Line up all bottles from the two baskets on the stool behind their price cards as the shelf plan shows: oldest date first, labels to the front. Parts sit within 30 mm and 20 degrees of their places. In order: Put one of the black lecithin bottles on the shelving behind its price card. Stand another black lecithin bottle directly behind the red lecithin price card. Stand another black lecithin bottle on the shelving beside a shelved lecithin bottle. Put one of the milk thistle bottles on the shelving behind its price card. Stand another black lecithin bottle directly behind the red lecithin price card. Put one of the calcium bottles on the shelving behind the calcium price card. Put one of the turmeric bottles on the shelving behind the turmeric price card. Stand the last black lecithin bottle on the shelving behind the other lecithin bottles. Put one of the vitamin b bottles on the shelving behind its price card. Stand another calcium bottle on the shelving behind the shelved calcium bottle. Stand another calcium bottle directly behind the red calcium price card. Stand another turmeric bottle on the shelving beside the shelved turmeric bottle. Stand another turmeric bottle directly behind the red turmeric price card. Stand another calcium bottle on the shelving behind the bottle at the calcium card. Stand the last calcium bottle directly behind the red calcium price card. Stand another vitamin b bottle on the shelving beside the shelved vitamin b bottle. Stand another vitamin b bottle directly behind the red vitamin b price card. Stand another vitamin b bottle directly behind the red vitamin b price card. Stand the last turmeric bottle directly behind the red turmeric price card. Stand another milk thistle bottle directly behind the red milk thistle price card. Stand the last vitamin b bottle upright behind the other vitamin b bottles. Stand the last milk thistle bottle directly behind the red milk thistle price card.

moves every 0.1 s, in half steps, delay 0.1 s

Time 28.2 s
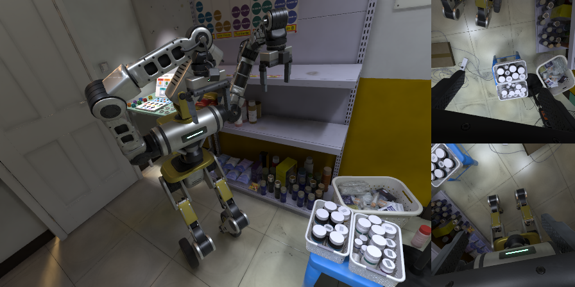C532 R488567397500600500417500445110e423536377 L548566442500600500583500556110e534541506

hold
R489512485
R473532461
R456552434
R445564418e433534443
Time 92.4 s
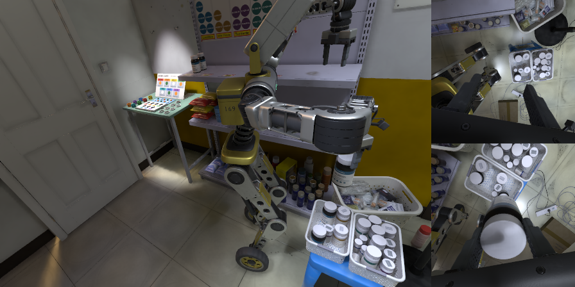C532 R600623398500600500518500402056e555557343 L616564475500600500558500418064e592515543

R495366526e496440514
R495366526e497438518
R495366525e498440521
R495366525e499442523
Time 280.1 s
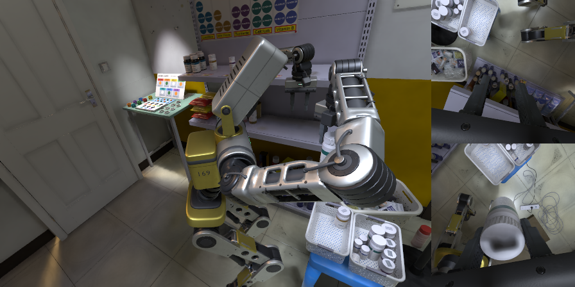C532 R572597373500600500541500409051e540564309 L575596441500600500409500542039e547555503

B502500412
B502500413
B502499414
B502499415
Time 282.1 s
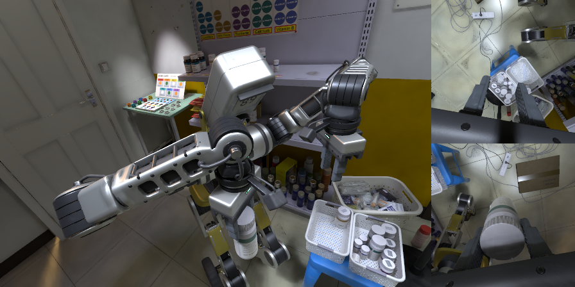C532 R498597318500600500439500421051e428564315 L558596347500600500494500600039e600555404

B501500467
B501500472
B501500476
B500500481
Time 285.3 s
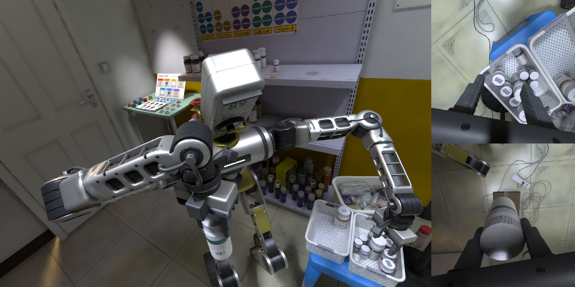C532 R486597318500600500590500456051e417565322 L626701356500600501486499599054e623606416

L573600514498494499500
L564588511498494499500
R500500500 L552570508
L530538503498498499500
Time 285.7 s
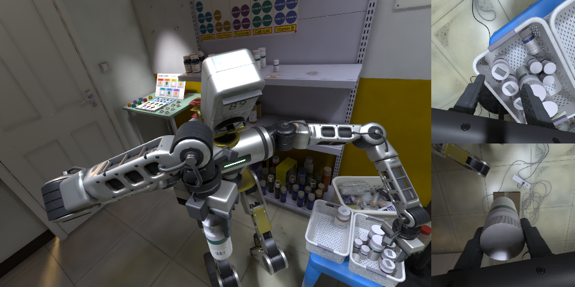C532 R486597318500600500590500456051e417565322 L639718359500600500482499598054e622613409

L511512499
hold
hold
L496536499501494498500
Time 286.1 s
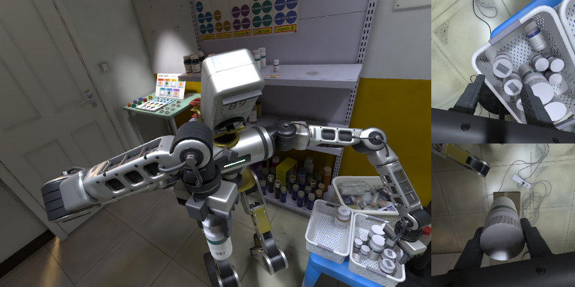C532 R486597318500600500590500456051e418565322 L642721359500600500482500598054e621616407

L497572497501490498500
L497592497
L500590500500498500500
L500576500
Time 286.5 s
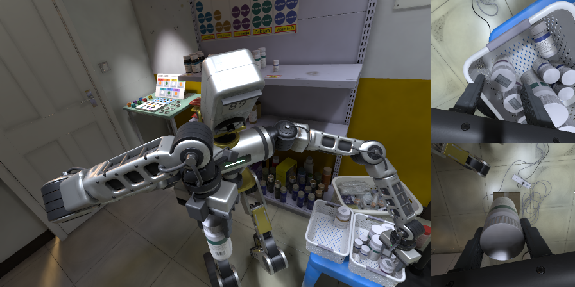C532 R486597318500600500590500456051e417565322 L641736359500600500478500597054e618624400

L500556500
L500530500
hold
hold
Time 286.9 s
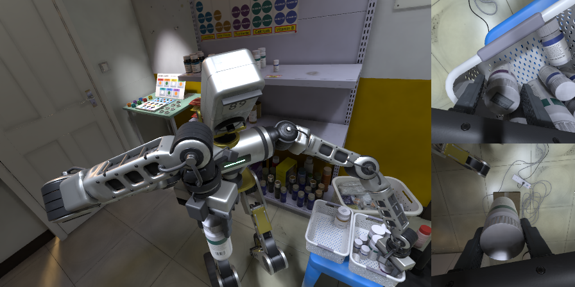C532 R486597318500600500590500456051e417565322 L641746359500600500477500597054e613636395

hold
L500498500500500500460
L500500500500500500460
L500500500500500500460
L500500500500500500490
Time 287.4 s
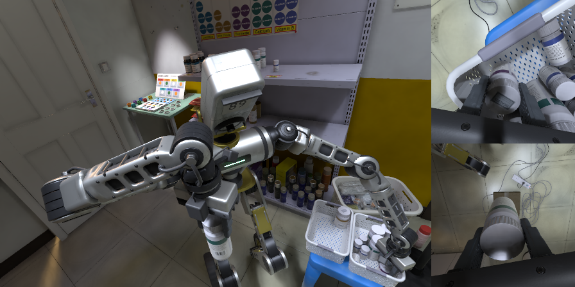C532 R486597318500600500590500456051e417565322 L641746359500600500477500597042e613635395

R500498500500504500500 L500496500500500500490
R500498500500526500500 L500472500500500500490
R500498500500550500500e496486511 L500442500
R500500500500562500500 L502410501
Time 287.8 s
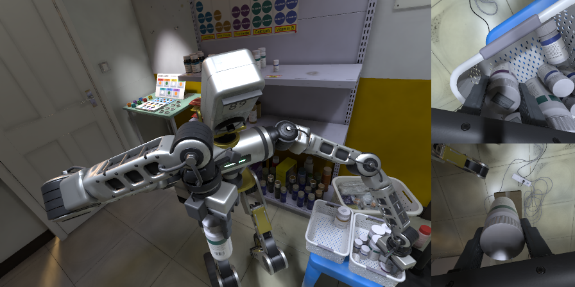C532 R486597318500600500580500440051e417564323 L641740359501600500477500597042e616629397

R500500500500558500500 L500388500
R500500500500536500500 L500374500e529416557
L496372499e519426560
R500498500500502500500 L484372497
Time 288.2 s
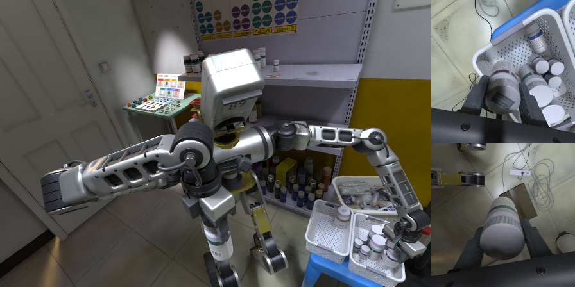C532 R486597318500600500560500420051e417562324 L641718359501600500477500597042e621616406

L470374495
L455380490
L441386488
L431390485
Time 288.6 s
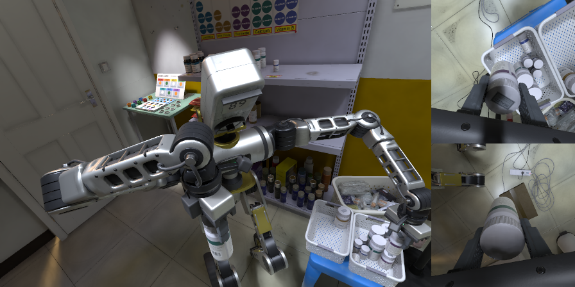C532 R486597318500600500560500420051e417562324 L632689357501600500477500597042e622605422

L426392483
L419398484
L415402482
L414404482
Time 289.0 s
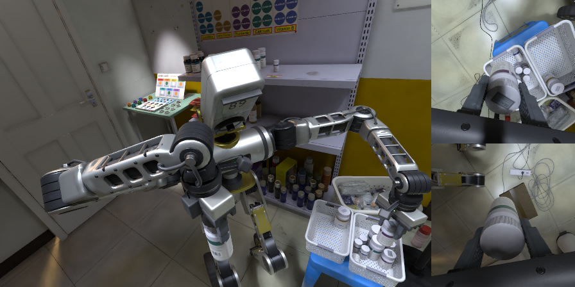C532 R486597318500600500560500420051e417562324 L615667353501600500477500597042e622603424

L412404481
L410404481e500466454
L409404483e497458447
L411404483e494452444
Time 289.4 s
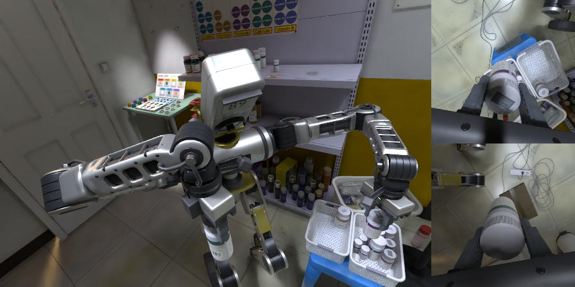C532 R486597318500600500560500420051e417562324 L597647349501600500477500597042e622596416

L411406483
L412406481
L410406481
L412406481
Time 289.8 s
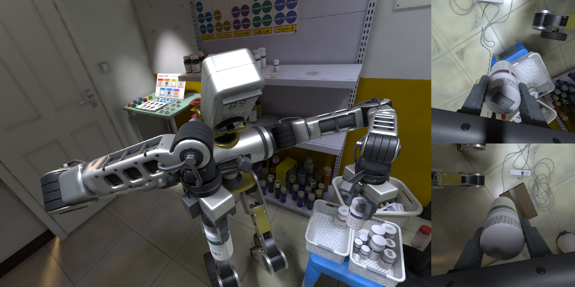C532 R486597318500600500560500420051e417562324 L578626345501600500477500597042e619585402

L411406483
L411406483e451428441
L414408482e443428447
L423416485e445440454
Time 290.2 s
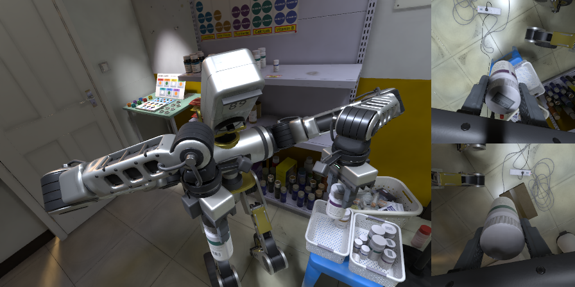C532 R486597318500600500560500420051e417562324 L559606341501600500477500597042e609570388

L435430486499500502500e450452464
L462460493
hold
L500500500
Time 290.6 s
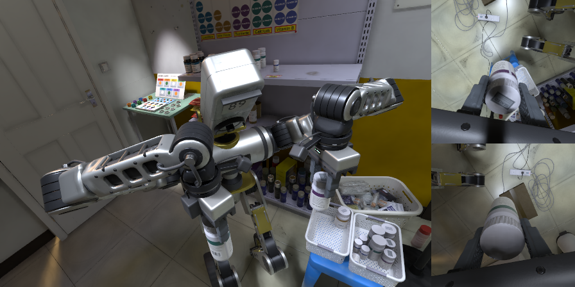C532 R486597318500600500560500420051e417562324 L550597339500600500477500597042e602564383

hold
hold
R499492502e499488504 L500492500e500492500
R499478502e499476504 L500480500e500480500
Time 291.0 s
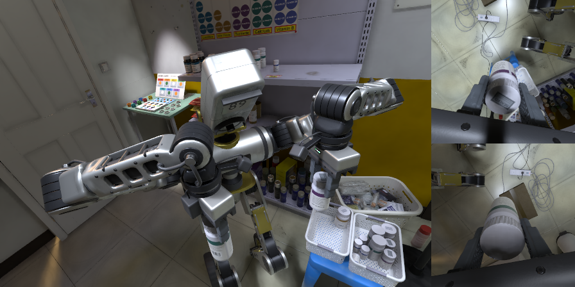C532 R486596318500600500560500420051e417562324 L550596339500600500477500597042e602563383

R500464500e499466502 L500466500e500466500
R500454500e502460501 L500454500e498458499
R500448500e502456501 L500448500e496456499
R500452500e502456501 L500452500e498458499
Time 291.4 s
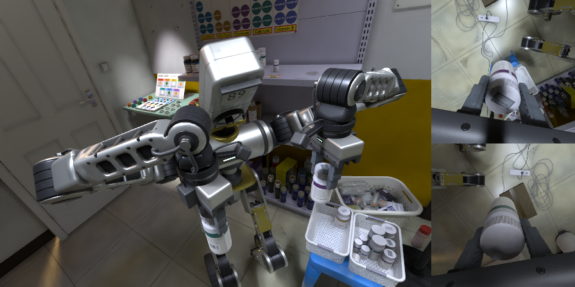C532 R486587318500600500560500420051e417553324 L550587339500600500477500597042e602555383

R500458500e500458500 L500458500e500458500
R500460500e498458499 L502460501e500458500
R500456500e500458500 L502458501e500458500
R500456500e500458500 L500458500e500458500
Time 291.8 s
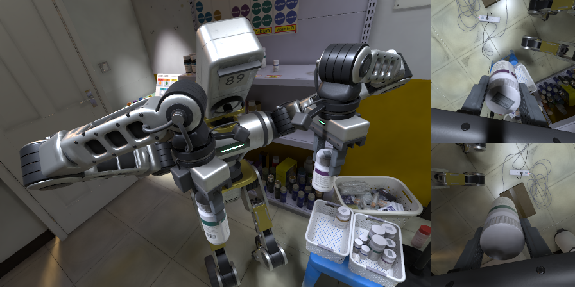C532 R486579318500600500560500420051e417546324 L550579339500600500477500597042e602548383

R500460500e500458500 L500460500e500458500
R500458500e500458500 L500458500e500458500
R500458500e500458500 L500458500e500458500
R501458502e500458500 L500460500e500458500
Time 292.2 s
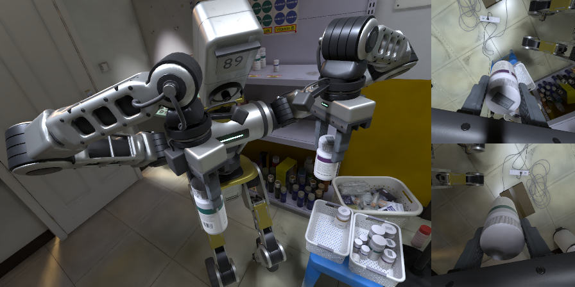C532 R486569318500600500560500420051e417535324 L550569339500600500477500597042e602537383

R500466500e498460499 L500468500e502462499
R500478500e496470499 L500480500e504472499
L500492500
hold
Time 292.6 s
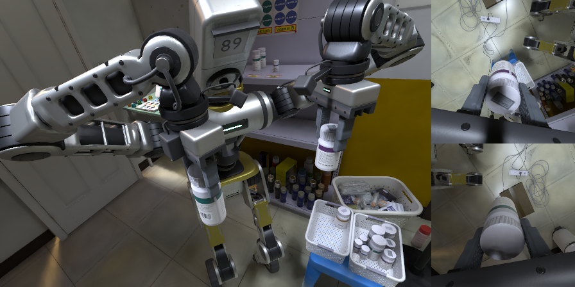C532 R486564318500600500560500420051e417529324 L550564339500600500477500597042e602531383

hold
hold
hold
B498500502
B492500509
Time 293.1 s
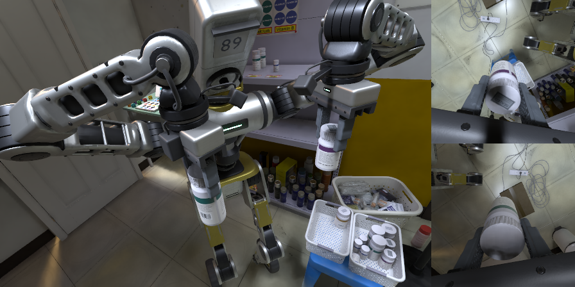C532 R486564318500600500560500420051e417529324 L550564339500600500477500597042e602531384

B482500521
R501498504 B471499534
L500498506 B461498545
L500498504 B452498555
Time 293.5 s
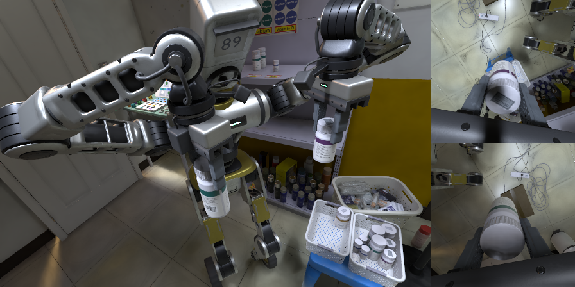C532 R490564326500600500566500425051e421529328 L552564351500600500470500595042e600531404

R499498502 B445497563
B439496570
B435495575
R499498502 B433495578
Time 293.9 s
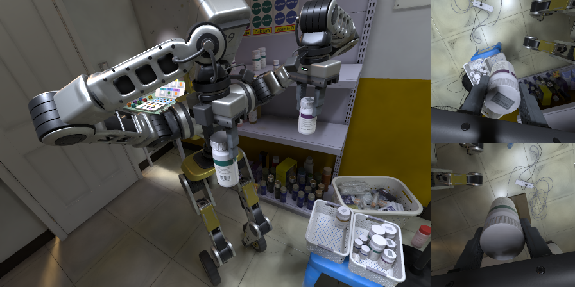C532 R496564346500600500578500437051e427529336 L553564382500600500455500589042e593531438

L499498502 B433495578
B434496576
B437496573
B442496567
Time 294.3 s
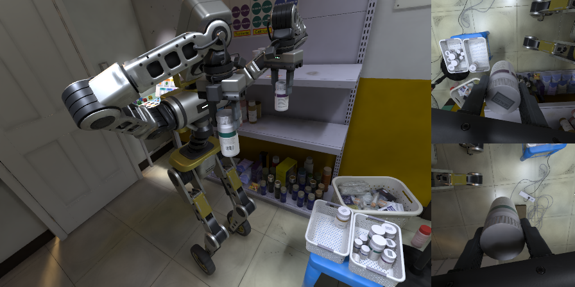C532 R498564379500600500591500459051e435529353 L544564428500600500433500575042e565531497

B449497560
B457498550
B466498540
R500500497 L500500497 B476499528
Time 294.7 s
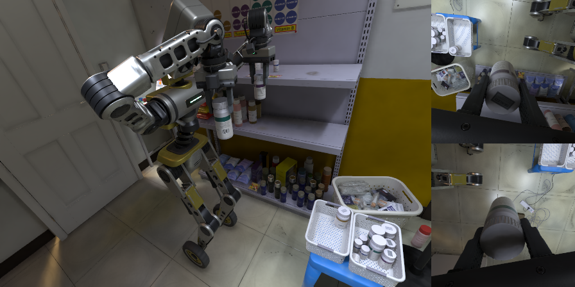C532 R495564398500600500596500473051e436529360 L533564454500600500423500563042e547531521

R499500496 B487500516
L501502494 B497500506
B503500506
R501500497 B505500512
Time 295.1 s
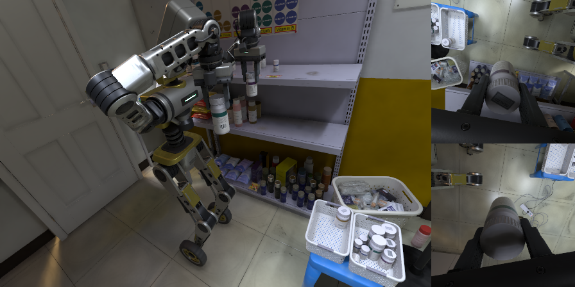C532 R493564404500600500598500479051e438529363 L528564462500600500419500559042e539531530

B506500521
L500498504 B509501528
B511501535
B514501542
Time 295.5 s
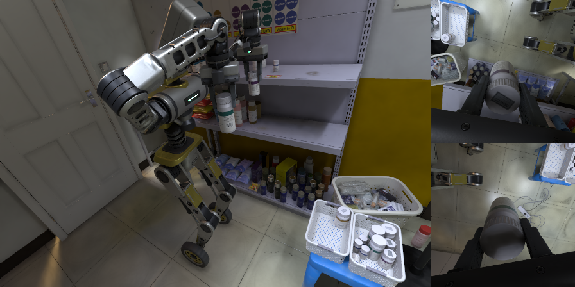C532 R501564406500600500599500486051e450529362 L532564466500600500415500553042e537531536

R503498501 B516500549
B518501554
B519501559
R501500502 B521501565
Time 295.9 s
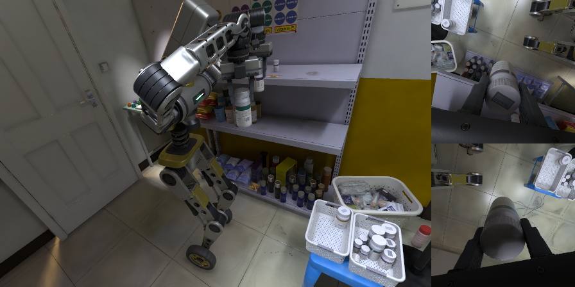C532 R517564413500600500600500501051e475529362 L539564477500600500408500540042e534531548

B523501570
B525502574
L500500502 B526502577
B527502580
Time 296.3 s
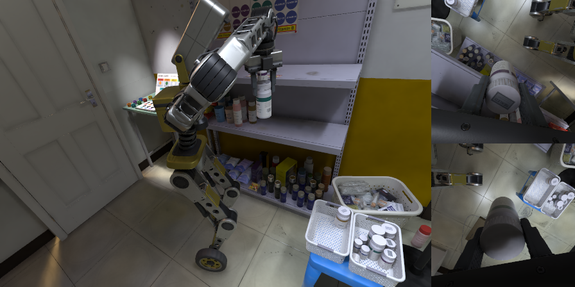C532 R536564425500600500598500519051e499529366 L545564492500600500403500522042e528531559

B527502582
B528502583
B528502584
B528502585
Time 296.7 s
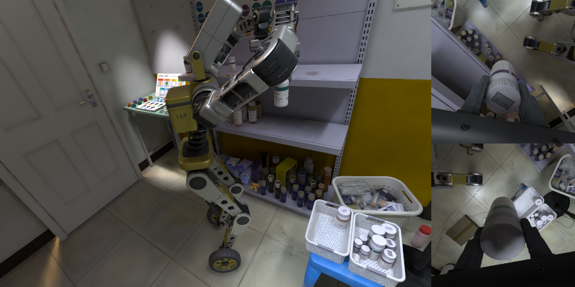C532 R558564449500600500589500545051e544529384 L549564516500600500400500495042e512531577

B528503585
B528502584
B527502582
B526502580
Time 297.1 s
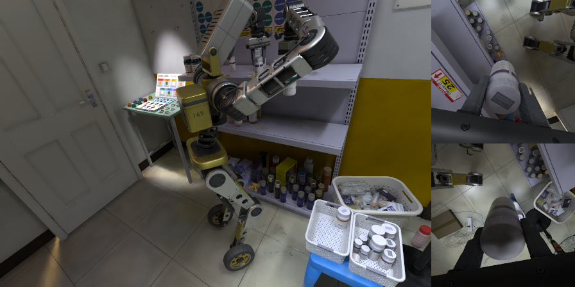C532 R572564475500600500575500566051e574529409 L546564537500600500405500470042e496531587

B526502577
B525502573
B523501569
B521501564
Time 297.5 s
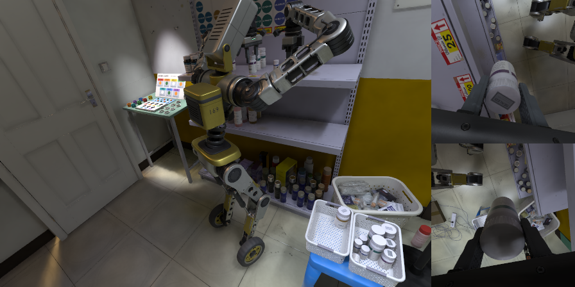C532 R579564501500600500558500581051e596529436 L540564556500600500414500449042e480531593

B520501559
B518501554
B516501548
B513501541
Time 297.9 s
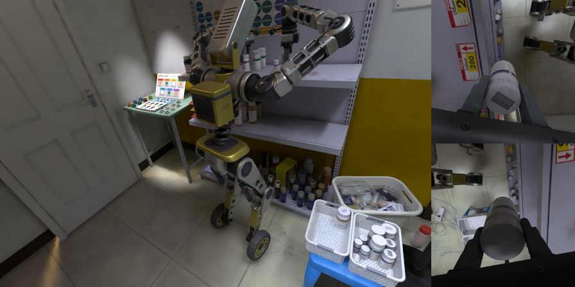C532 R580564521500600500543500590051e607529459 L532564569500600500424500435042e467531595

B511500534
R500498497 L501500499 B509500528
B507500521
B505500513
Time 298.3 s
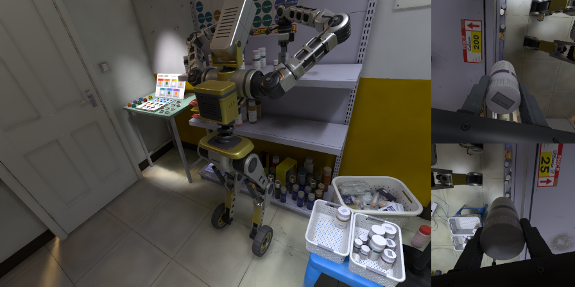C532 R579564532500600500534500594051e612529472 L527564575500600500430500428042e460531595

hold
L502498499
hold
hold
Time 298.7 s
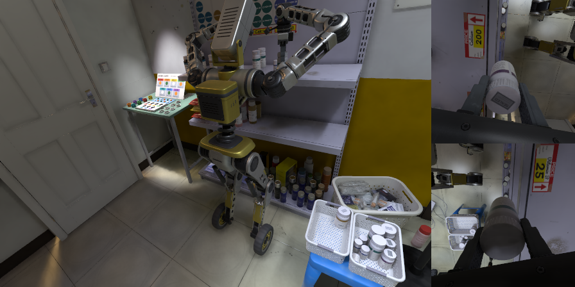C532 R579564534500600500533500594051e612529473 L526564576500600500432500427042e460531595

R500500500
hold
hold
R490498532500504500500 L500500500500528500500
R482496566500510500500 L500500500500556500500e501502502
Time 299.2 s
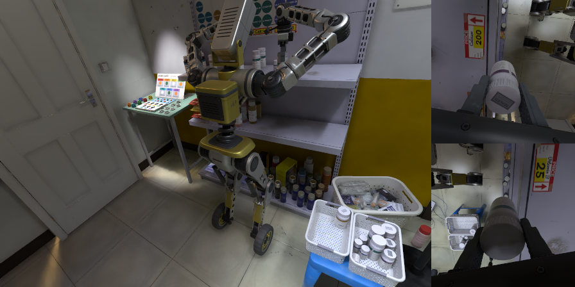C532 R579564536500600500534500594051e611529475 L526564576500600500426500433042e461532595

R473498597500514500500 L500500503500566500500e499498498
R468496612502518499500 L498500501500566500500
R464496620502518499500e437486603 L499500498500566500500e500502500
R462496621502518499500e429494602 L500500500500566500500e497496497
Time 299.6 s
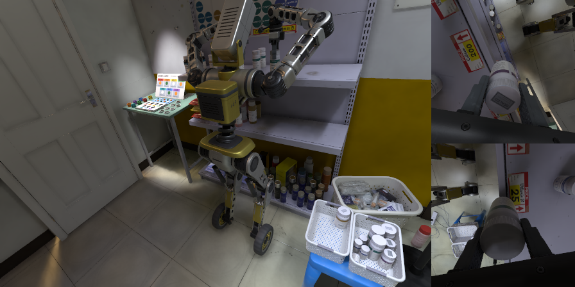C532 R573563555500600499544501590051e605526490 L526564576500600500405500470042e461532595

R462500621502518499500e421506603 L500498500500566500500
R464506617503516500500e413516599 L500498500500568500500e500500500
R472516598501510502500e422524582 L500500500500568500500e497498497
R479524572 L500500500500566500500
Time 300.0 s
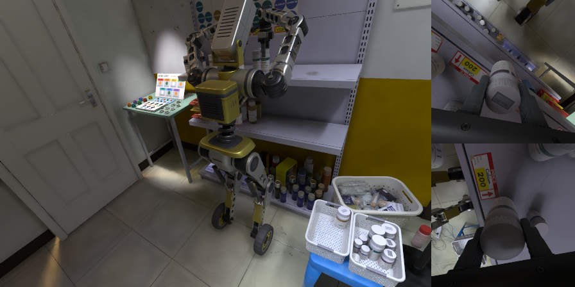C532 R564565583500600499554501584051e583529516 L526564576500600500403500525042e461531595

R487528541 L500500497500566500500e501502502
R494526521502500499500 L500500500500562500500e497494497
R498514507 L500498500500540500500
hold
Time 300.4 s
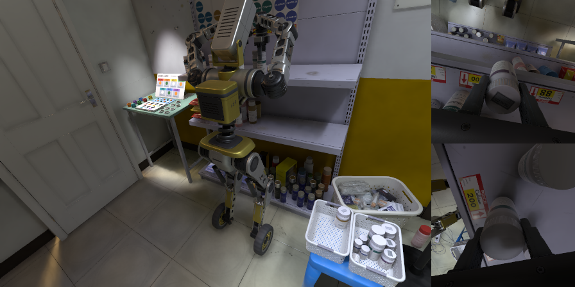C532 R562570589500600500555500584051e579532521 L526564576500600500422500562042e460531595

hold
hold
R502500499500500500510
R500500500500500500506
R500500500
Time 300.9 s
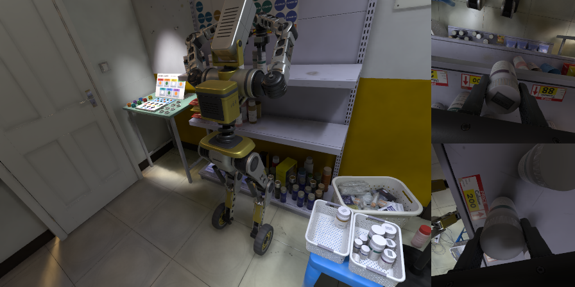C532 R562570588500600500555500584061e579532521 L526564576500600500422500562042e461532595

hold
R500482500 L501500507500480500500
R500450500 L502502524500444500500
R500428497 L502504537500416500500e486490493
